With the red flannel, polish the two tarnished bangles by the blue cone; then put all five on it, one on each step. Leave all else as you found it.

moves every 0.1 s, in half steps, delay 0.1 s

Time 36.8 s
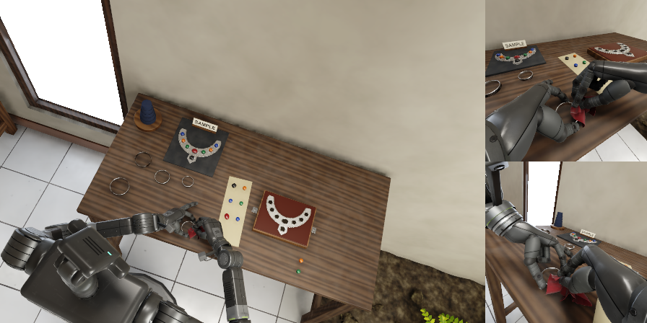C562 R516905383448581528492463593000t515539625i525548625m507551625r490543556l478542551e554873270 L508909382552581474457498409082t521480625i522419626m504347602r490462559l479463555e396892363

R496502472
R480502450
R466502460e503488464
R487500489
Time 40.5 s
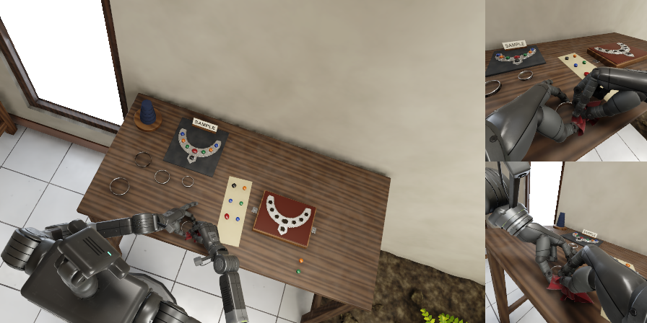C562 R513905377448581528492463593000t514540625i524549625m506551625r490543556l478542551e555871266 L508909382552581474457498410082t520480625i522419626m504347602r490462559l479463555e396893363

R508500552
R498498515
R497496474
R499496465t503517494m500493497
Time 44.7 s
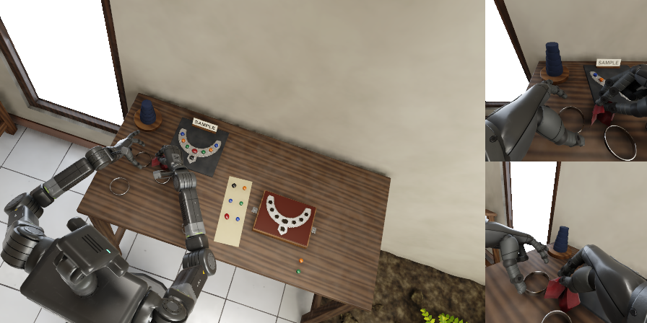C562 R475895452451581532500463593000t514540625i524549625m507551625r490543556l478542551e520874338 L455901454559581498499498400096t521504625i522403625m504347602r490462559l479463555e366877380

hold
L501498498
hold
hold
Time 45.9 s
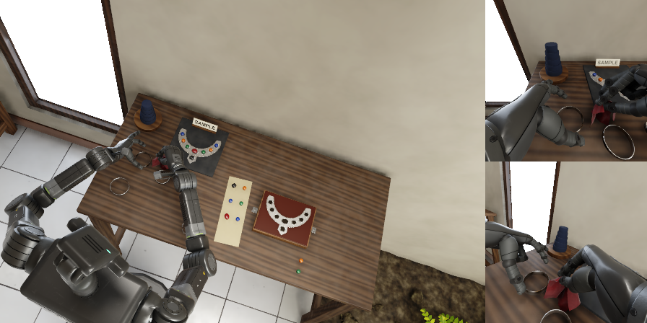C562 R475895451451581533500463593000t514540625i524549625m507551625r490543556l478542551e520874338 L455901453559581498499498400096t521504625i522403625m504347602r490462559l479463555e366877380

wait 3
L501510498
L501522496502498499500
L501530496
L499526498
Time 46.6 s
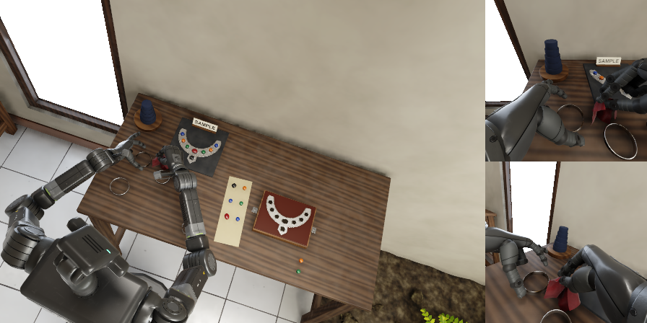C562 R475895451451581533500463593000t514540625i524549625m507551625r490543556l478542551e520874338 L455904453559581499500498400096t521504625i522403625m504347602r490462559l479463555e367878379

L499522498
L499520498
L501512498
hold
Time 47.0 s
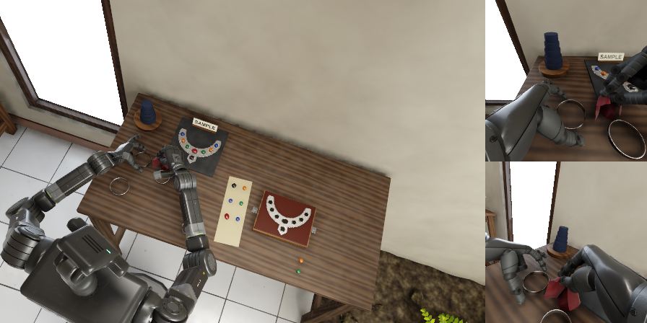C562 R475895451451581533500463593000t514540625i524549625m507551625r490543556l478542551e520874338 L455909453559581499500498400096t521504625i522403625m504347602r490462559l479463555e367879377

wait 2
Lt500493500i499506500
Lt500482500i500515501
Li500515501
Li500513500
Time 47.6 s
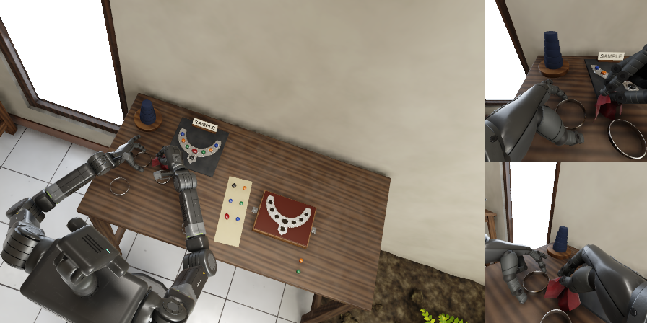C562 R475895451451581533500463593000t514540625i524549625m507551625r490543556l478542551e520874338 L455909453559581499500499400096t521497625i521409626m504347602r490462559l479463555e367879377

Lt500489499i499513499
Lt499487500i499514499
Lt499484500
Lt500478498
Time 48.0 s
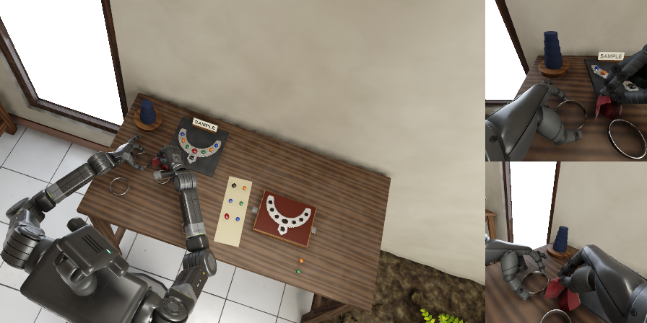C562 R475895451451581533500463593000t514540625i524549625m507551625r490543556l478542551e520874338 L455909453559581499500499400096t520493625i521415626m504347602r490462559l479463555e367879377

Lt501474497
hold
hold
hold
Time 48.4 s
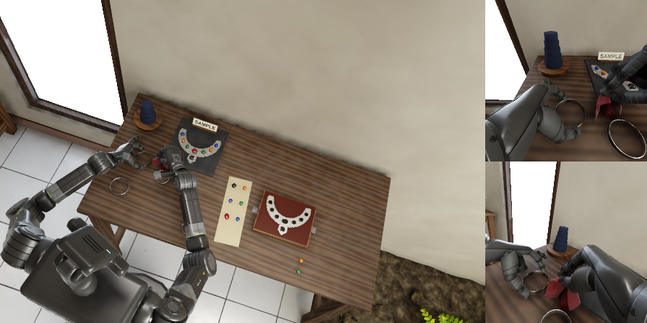C562 R475895451451581533500463593000t514540625i524549625m507551625r490543556l478542551e520874338 L455909453559581499500498400094t520488625i521411625m504347602r490462559l479463555e367879377

hold
R467500501
R436504509e468494519
R442522524e476476534
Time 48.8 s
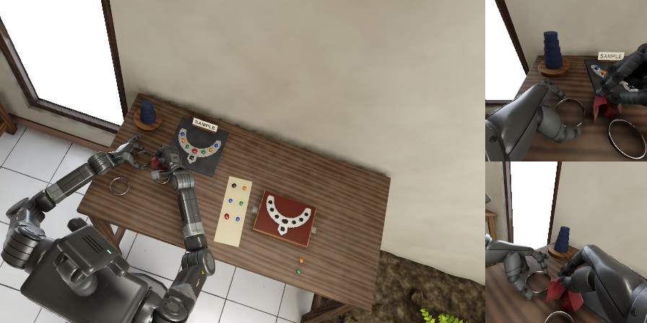C562 R471895452451581532500463593000t514540625i524549625m507551625r490543556l478542551e518875338 L455909453559581499500499400094t520487625i521409625m504347602r490462559l479463555e367879377

R473536537500500500500e491458544
R492544539e491452544
R498538530e490458538
R510522497e519484507
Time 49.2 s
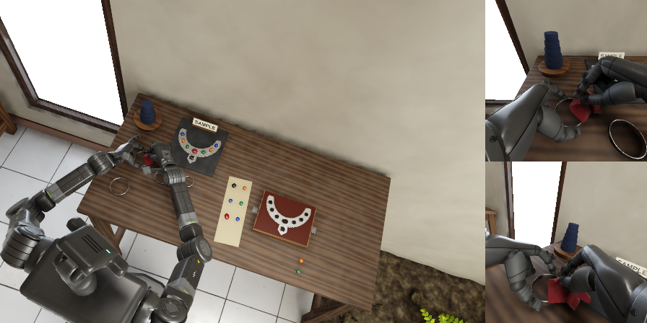C562 R465903459451581532500463593000t514540625i524549625m507551625r490543556l478542551e515868346 L455909453559581499500498400094t520487625i521409625m504347602r490462559l479463555e367879377

R516506460e544516471
R505502436
R489502439
R497502480
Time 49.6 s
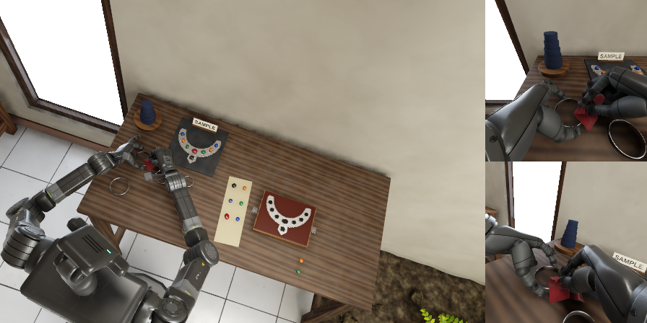C562 R466904452451581533500463593000t514540625i524549625m507551625r490543556l478542551e520869343 L455909453559581499500499400094t519487625i521409625m504347602r490462559l479463555e367879377

R510500528 L499498498
R505500557t502519493e480444555
R490502553t503520492e472440557
R499502511e501476518
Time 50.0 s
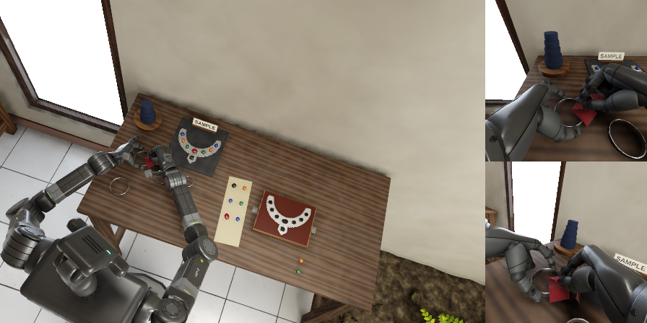C562 R466904458451581532500463593000t514540625i524549625m507551625r490543556l478542551e519866346 L455909453559581499500499400093t520486625i521409625m504347602r490462559l479463555e367879377

R511502466t502517494i498491496m499494497
R505502436
R491500438t502519493i497490496m499493496
R497500482t502520492m499492496
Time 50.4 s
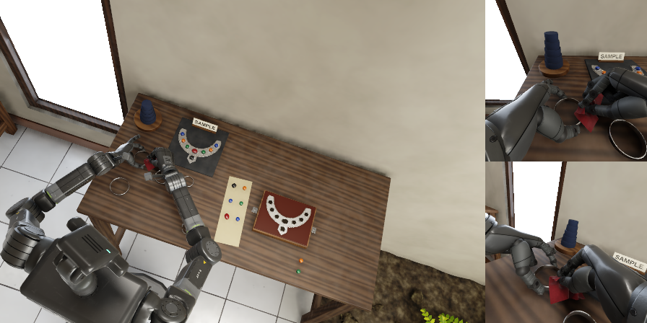C562 R466905452451581532500463593000t515539625i525548625m507551625r490543556l478542551e522867344 L455909453559581499500499400092t520485625i521408625m504347602r490462559l479463555e367879377

R508500529
R503498557
R490500553t502518494i496492497m498493497e465444555
R495500512t502519493i495492497m498493496e497474519
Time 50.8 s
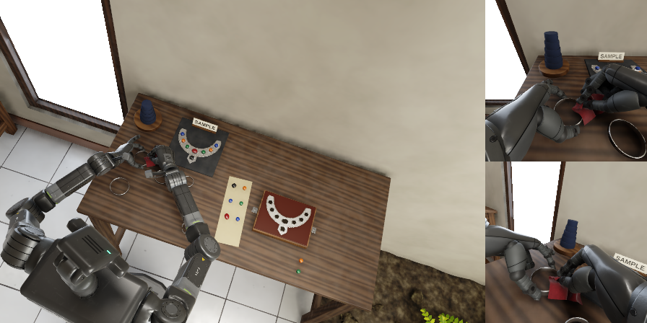C562 R466905458451581532500463593000t515540625i526548625m507551625r490543556l478542551e521864347 L455909453559581499500498400092t520485625i521408625m504347602r490462559l479463555e367879377

R511502466t502520492m499492496e532516475
R505502436i495491496e538550448
R491500438
R494500479
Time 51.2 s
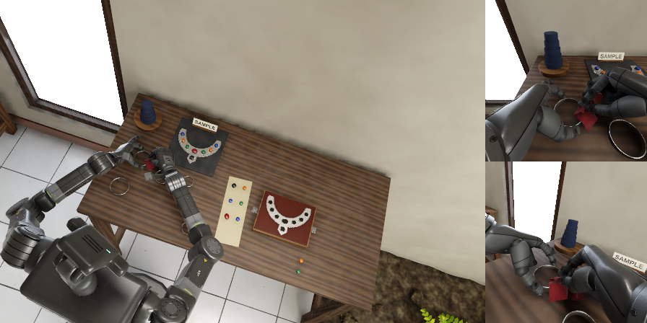C562 R466905452451581532500463593000t514540625i524549625m507551625r490543556l478542551e524864345 L455909453559581499500499400093t519485625i521408625m504347602r490462559l479463555e367879377

R508500529
R503498557m498492496
R490500553e463440556
R496500509e497476518
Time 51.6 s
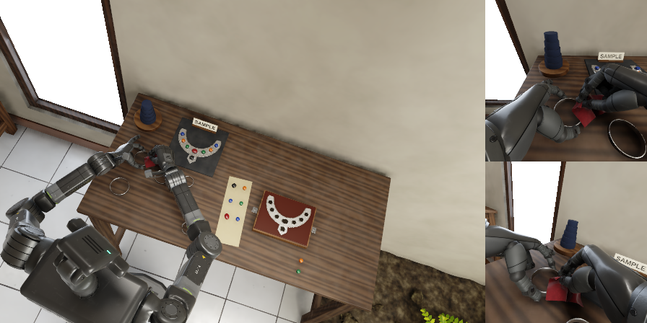C562 R466904458451581532500463593000t514540625i524550625m506551625r490543556l478542551e522862348 L455909453559581499500499400093t520485625i521408625m504347602r490462559l479463555e367879377

R513502465t503519493e534520472
R507502436e539554446
R491500438
R495500481
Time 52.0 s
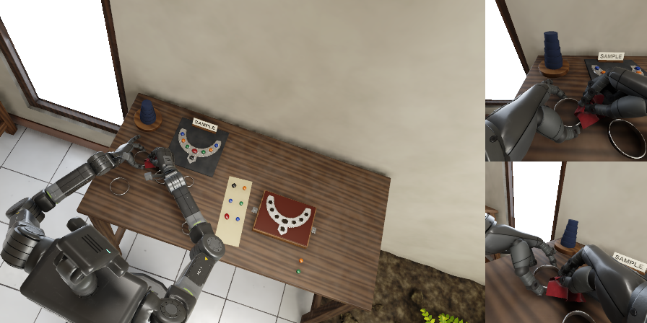C562 R466905452451581532500463593000t514540625i523550626m506551625r490543556l478542551e525862346 L455909453559581499500499400093t519485625i521408625m504347602r490462559l479463555e367879377

R510500528
R503498555t503517494i498490496m500493497
R488500553t503519493i497489496m500492496
R495500512
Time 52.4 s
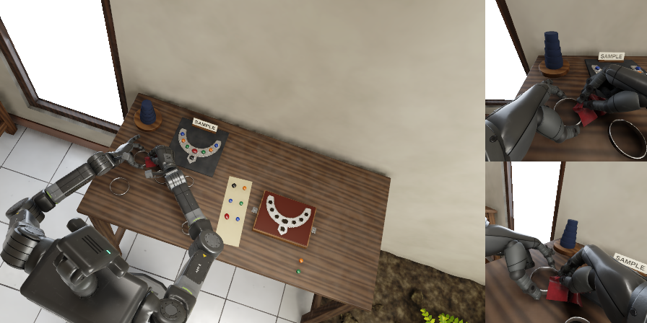C562 R466905458451581532500463593000t514540625i525549625m506551625r490543556l478542551e524860349 L455909453559581499500499400092t520485625i520408625m504347602r490462559l479463555e367879377

R509500464
R507502436
R492502440
R497500482t503520492
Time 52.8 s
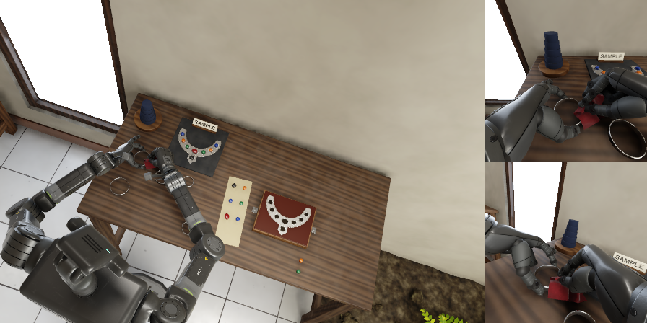C562 R466905452451581532500463593000t514540625i524549625m507551625r490543556l478542551e525862346 L455909453559581499500499400092t519485625i521408625m504347602r490462559l479463555e367879377

R509500526
R503498555
R488500553t502517494m499493497
R495500512t503518493
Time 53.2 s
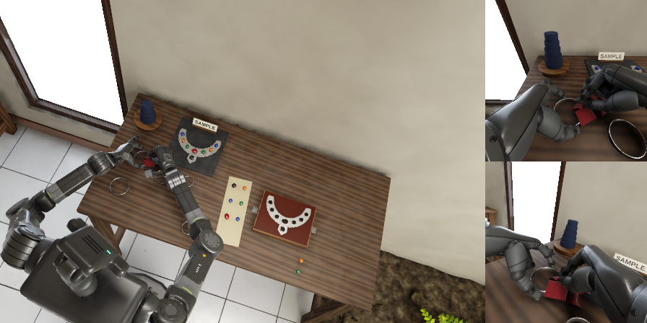C562 R466904458451581532500463593000t514540625i524549625m507551625r490543556l478542551e523860349 L455909453559581499500499400092t520485625i521408625m504347602r490462559l479463555e367879377

R511502464t503519493m499492496
R507502436
R493502438t503520492e524554450
R497500482
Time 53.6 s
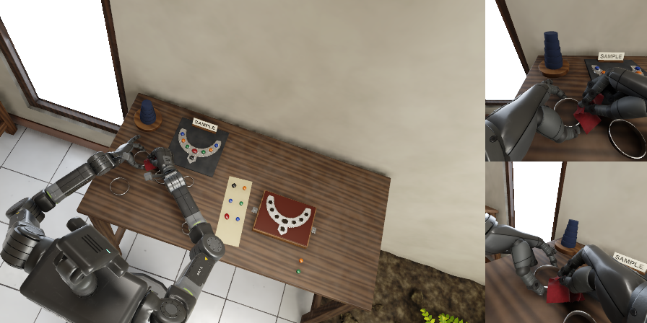C562 R466905452451581532500463593000t514540625i524549625m506551625r490543556l478542551e525862346 L455909453559581499500499400093t519485625i521408625m504347602r490462559l479463555e367879377

R510500528
R503498555t503518493m500493496
R488500553t503517494i498491497m500494497
R493498512t503518493
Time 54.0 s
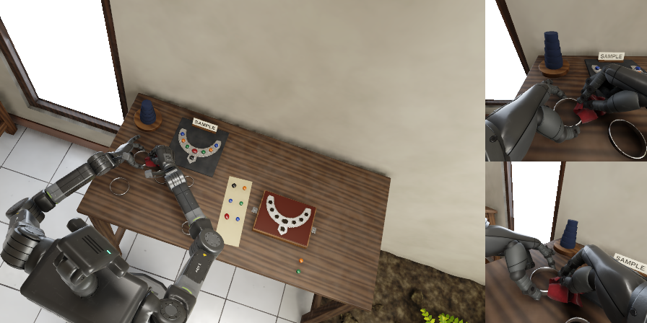C562 R466904458451581532500463593000t514540625i524549625m507551625r490543556l478542551e524859349 L455909453559581499500499400093t520485625i521408625m504347602r490462559l479463555e367879377

R510496468t502519493i497490496m499493496
R519496462t502520493m499492496
R511494478
Rt502517494i496492497m499493497
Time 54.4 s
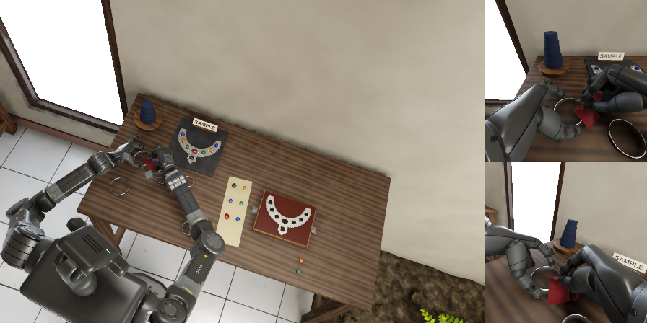C562 R467904455451581532500463593000t515540625i526548625m507551625r490543556l478542551e525860348 L455909453559581499500499400093t520485625i521408625m504347602r490462559l479463555e367879377

Rt501515495i496493497m499494497
hold
hold
R489500476
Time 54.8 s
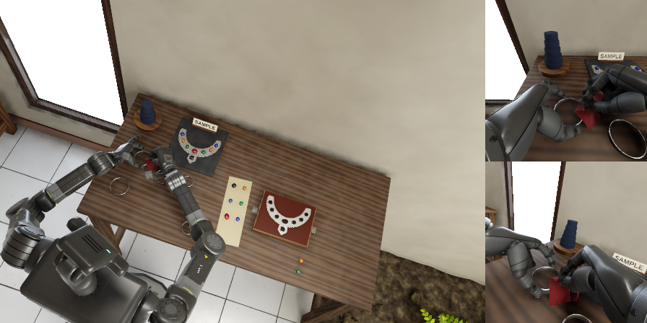C562 R467904455451581532500463593000t515540625i525548625m507551625r490543556l478542551e525860348 L455909453559581499500498400092t520485625i521408625m504347602r490462559l479463555e367879377

R481504462
R493504489
R512502530t502516494
R508502554t502518493i496492496m499493496
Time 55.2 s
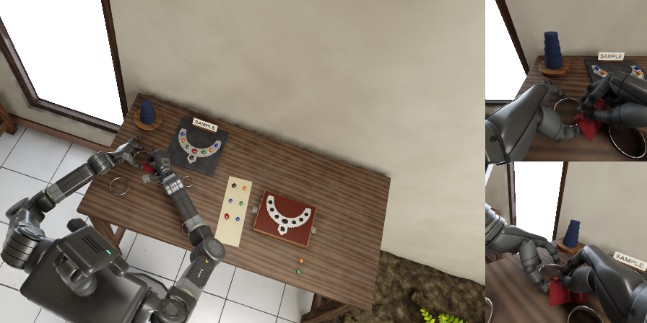C562 R465904452451581532500463593000t515540625i525548625m507551625r490543556l478542551e525864345 L455909453559581499500499400092t519485625i521408625m504347602r490462559l479463555e367879377

R490504553t502519493m498492496
R490502530t502520492i496490496
R506502492t502518493i497491496m499493496
R517502462
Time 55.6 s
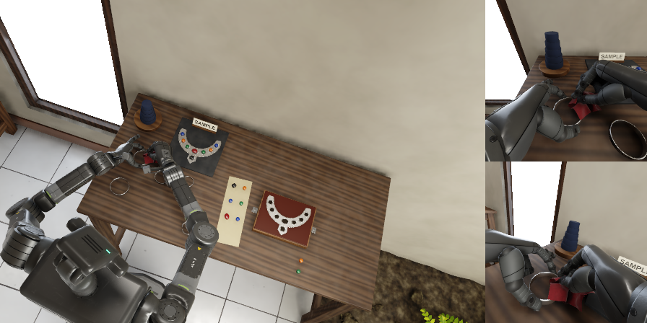C562 R464904460451581532500463593000t514540625i524548625m505551625r490543556l478542551e520854354 L455909453559581499501499400092t520484625i520407625m504347602r490462559l479463555e367879377

R507502444t503519493
R490502442t503520492m500492496
R494502479
R509502525
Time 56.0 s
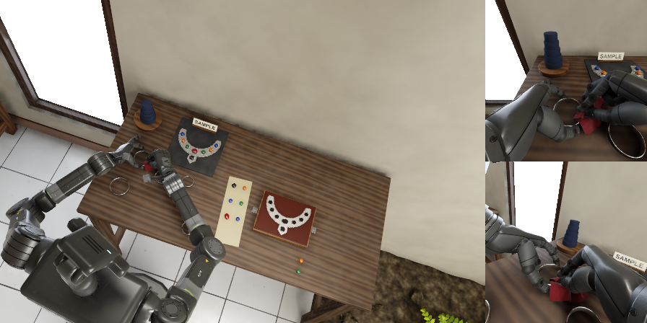C562 R465905451451581532500463593000t514540625i525548625m507551625r490543556l478542551e525864345 L455909453559581499500499400092t519484625i521407625m504347602r490462559l479463555e367879377

R508500552e477436554
R492502554
R489502534
R501500496t502520493
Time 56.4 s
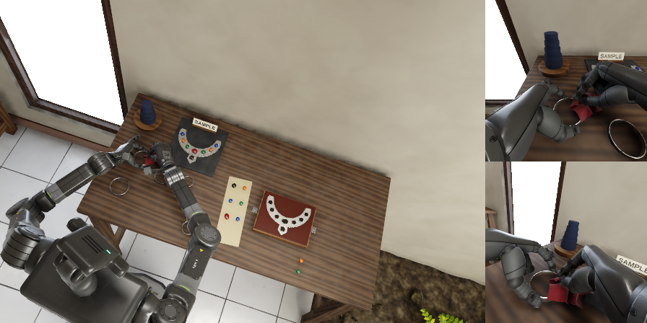C562 R464904460451581532500463593000t514540625i525547625m507551625r490543556l478542551e521855353 L455909453559581499501499400092t520483625i520407625m504347602r490462559l479463555e367879377

R516496467t502519493
R520496466t502520493
R511496480
Rt502517494i497493497m499494497
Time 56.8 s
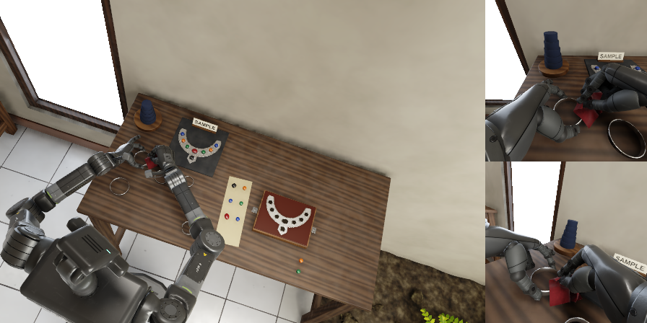C562 R467904456451581532500463593000t514540625i525547625m507551625r490543556l478542551e525858349 L456909453559581499500499400092t520484625i521408625m504347602r490462559l479463555e367879377

R499498498t502512496i497495498m499495498
hold
hold
Ri498494498 Lt502486498i500514500
Lt502519499i500500501
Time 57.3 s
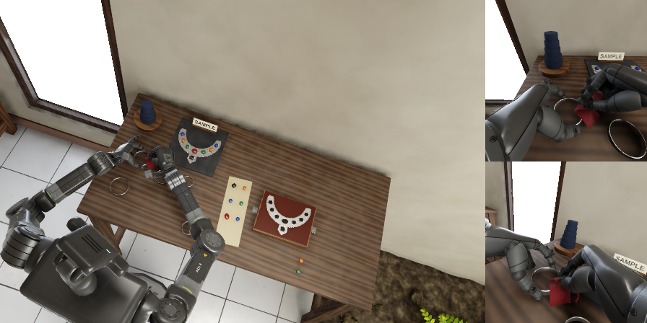C562 R466904456451581532500463593000t514539625i524548625m506551625r490543556l478542551e525859349 L455909453559581499500499400092t520485625i521408625m504347602r490462559l479463555e367879377

Lt506521500i499503502
Lt508521499i499505502
Lt501518496i499497500
Lt496507498i500491499
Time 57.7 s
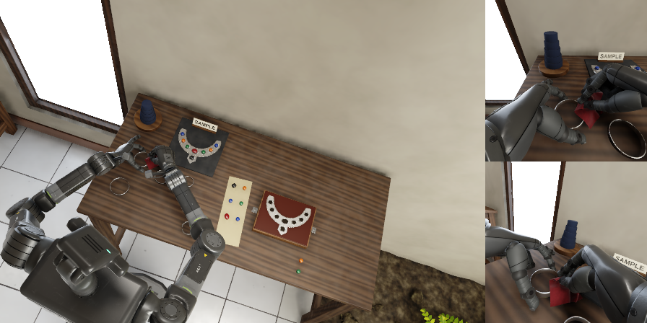C562 R467904456451581532500463593000t514540625i524548625m507551625r490543556l478542551e525859349 L455909453559581499500499400096t526505625i520410627m504347602r490462559l479463555e367879377

Lt494501500i501486497
Lt497496501i501491498
hold
Lt500498501i500500501
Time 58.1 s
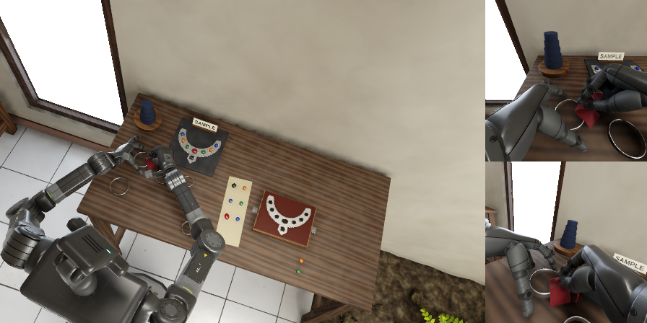C562 R467904456451581532500463593000t514540625i524548625m507551625r490543556l478542551e525859349 L455909453559581499500499400096t521511624i521399625m504347602r490462559l479463555e367879377

hold
hold
hold
Li500499500
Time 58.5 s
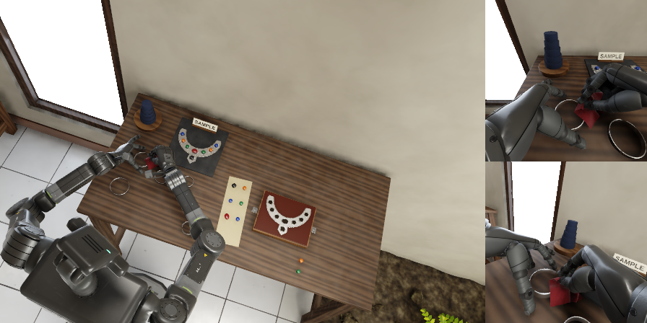C562 R467904456451581532500463593000t514540625i524548625m507551625r490543556l478542551e525859349 L455909453559581499500499400096t521508624i521398626m504347602r490462559l479463555e367879377

R501486498 L501486498
R501468498 L501470496
R510446491 L492454486500506500500
R526428480 L476446465500516500500
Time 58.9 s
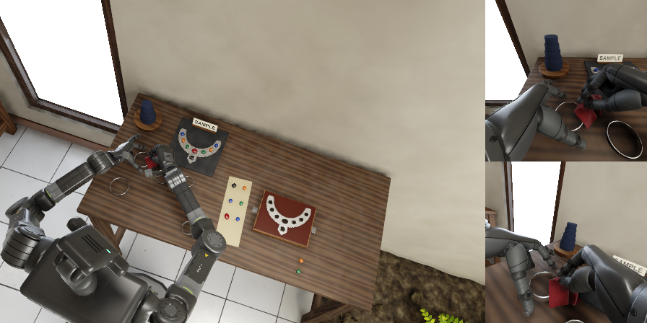C562 R467900456451581532500463593000t514540625i524548625m507551625r490543556l478542551e526858349 L455906453559581499500498400096t521509624i521399626m504347602r490462559l479463555e367879377

R538430458 L460450445499524498500e420458497
R545446430t502513495e577502448 L449460427499532498500
R545468407t502514495i497493497m499495497e580514428 L442470416499536498500i500498499
R542484397t502516494m499494497e573520420 L441474414499538496500
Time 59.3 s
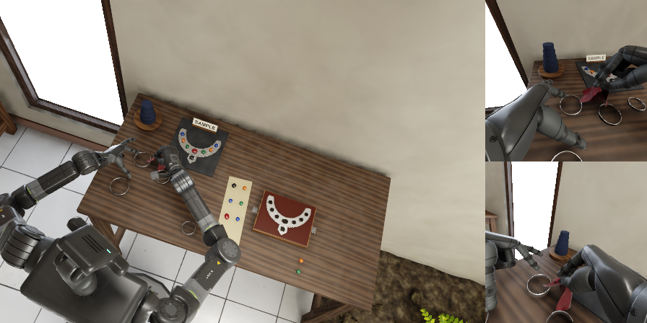C562 R475888446451581533500463593000t514539625i524548625m506551625r490543556l478542551e538858342 L447897441558580488482499402096t521509624i521399626m504347602r490462559l479463555e353871377

R539496394498502501500t503518494i497492497m499493497e562522417 L447486419497536497500
R537502392494504500500t503519493i497490496m500492496 L456504429499532498500i500495499
R533506400487510497500t503520493 L471520446499522498500
R529514415478516494500t503520492 L487532468499512498500i500497499
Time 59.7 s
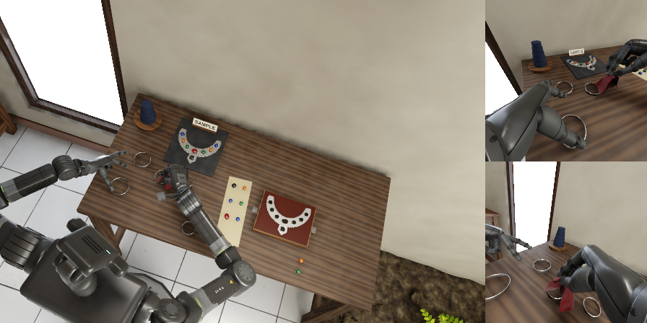C562 R483887425452582532503465594000t514540625i525548625m507551625r490543556l478542551e551862325 L436896425555579475460499408096t521509624i521398625m504347602r490462559l479463555e335857371

R523520433473520491500 L498526486i500502500
R517522450471522491500 L503514497498502501500
R514526459471524491500
R513526463470524490500
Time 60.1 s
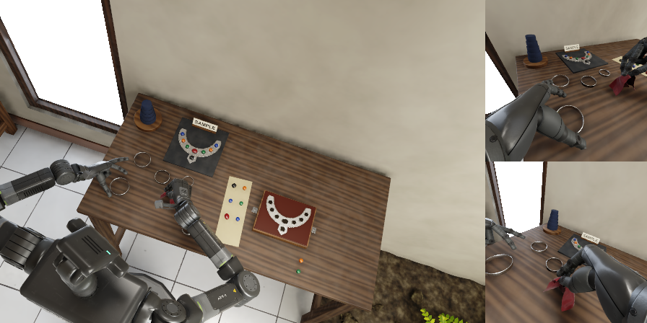C562 R487891412461589523515482597000t515540625i526547625m508551625r490543556l478542551e555864317 L436900422555579472456498410096t521509624i521399625m504347602r490462559l479463555e334856369

R513530465472522489500
R510540470475520490500
R508548477482514495500 L501498498
R505548488491508496500e491510498
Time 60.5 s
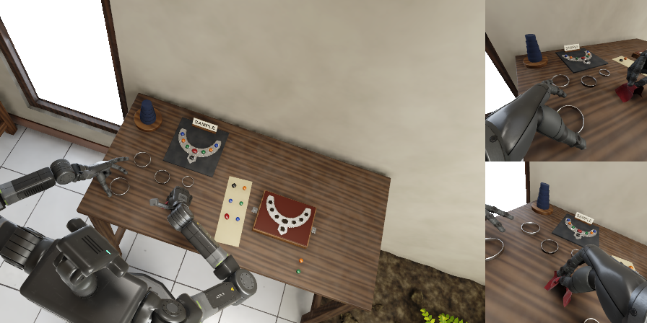C562 R490899405470595511530498596000t515540625i526547625m508551625r490543556l478542551e553865319 L435900422555579472456498410096t521509624i521399625m504347602r490462559l479463555e334856370

R503542495
R501532498
R502520499
R502508499
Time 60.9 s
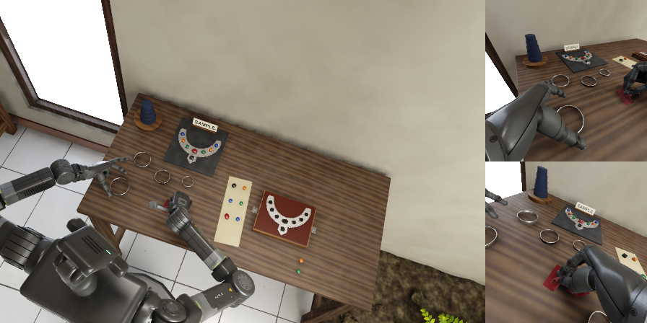C562 R490907404472595509532500595000t515540625i526547625m508551625r490543556l478542551e551868318 L436900422555579472456498410096t521509624i521399625m504347602r490462559l479463555e334856369

hold
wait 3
L502500501
hold
hold
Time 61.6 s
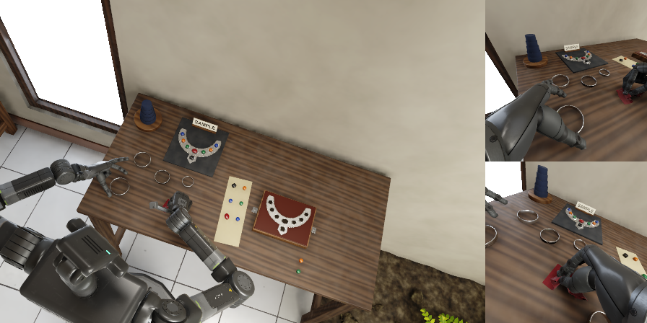C562 R490908404472595510531500595000t515540625i526547625m508551625r490543556l478542551e551868318 L436901422555579472456498410096t521509624i521399625m504347602r490462559l479463555e334856369

hold
Ri495492497
R500498500t501513495i496497499m498497497r500499501l500499501
Rt501498498i499509501m499509499r500498504l501499504
R502498499t501486499i499520501m499517500r500499506l500499505
R502496499t501483500i500521500m500518501r500499505l500499504
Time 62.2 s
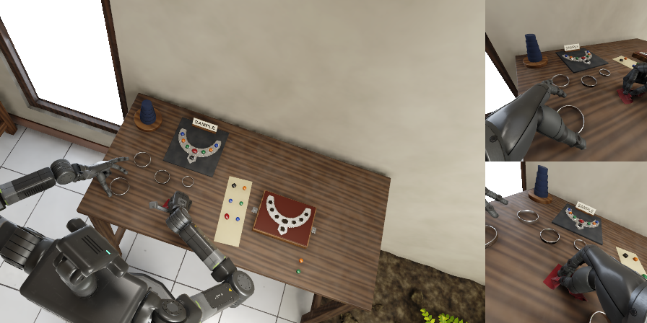C562 R490908404472595509531500595000t514540624i524550626m506553624r490542558l478541553e551868318 L436901422555579472456498410096t521509624i521399625m504347602r490462559l479463555e334856370

R502492499t500485501i499516499m500514501
R501484498t500494500i500506499m500509500r500500502l500500502
R501476498t500498500i500501500m500502500r500500502
R502468499m500498500r500500502
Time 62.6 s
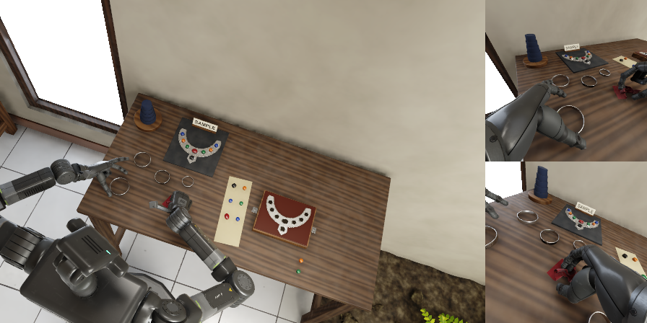C562 R490906404472595509531500595033t515524624i524570625m506572625r490541563l478540557e551868318 L436901422555579472456498410096t521509624i521399625m504347602r490462559l479463555e334856370

R502464499r500500502l501500501
R502476499
Rr500499501
Rr500499501l500499501
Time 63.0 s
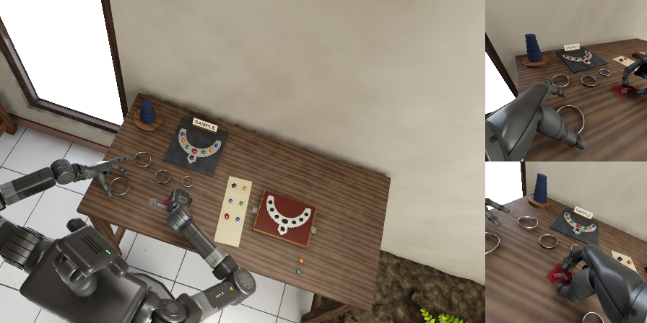C562 R490901404472595510531500595032t515523624i524570625m506570625r490541565l479540558e552866319 L436901422555579472456498410096t521509624i521399625m504347602r490462559l479463555e334856370

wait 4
R500498500
hold
hold
hold
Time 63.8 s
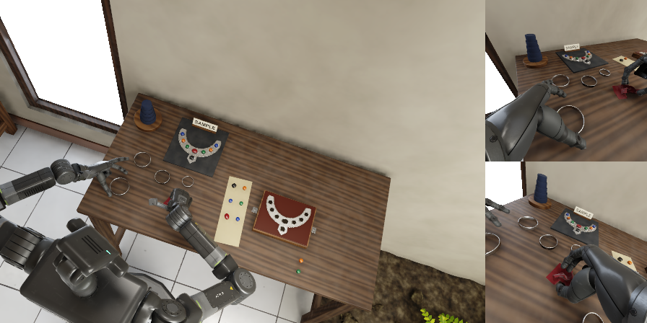C562 R490901404472595509531500595032t515523624i524570625m506570625r490540566l478539559e552866319 L436901422555579472456498410096t521509624i521399625m504347602r490462559l479463555e334856370

Rt506486500i497514500m498513500r500498493l501499495
Rm498517503
Rm498517502r500498494
Rt501495500m500518501
Rm500518499
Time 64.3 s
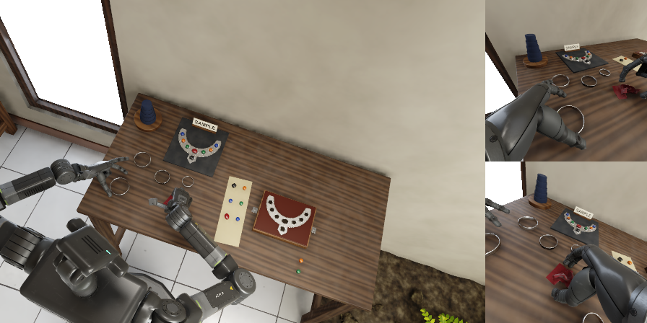C562 R490900404472595510531500595059t521511624i521583626m504586627r490538560l479538554e552866319 L436901422555579472456498410096t521509624i521399625m504347602r490462559l479463555e334856370

Rm500518498
Rm500518497
Rm500518495
Rm500518494
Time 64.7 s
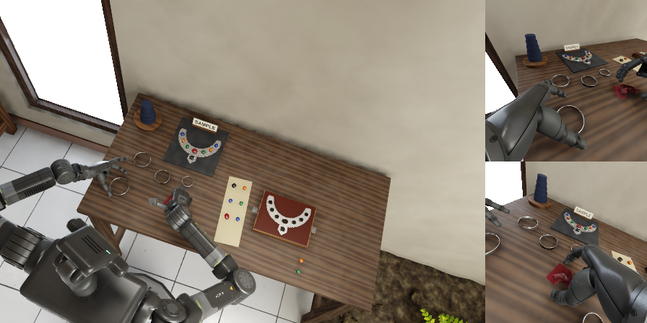C562 R490900404472595510531500595073t520508624i521584625m504609626r490537559l479538554e552866319 L436901422555579472456498410096t521509624i521399625m504347602r490462559l479463555e334856370

Rm500517492
Rm500517491
Rm500516490
Rm500512493
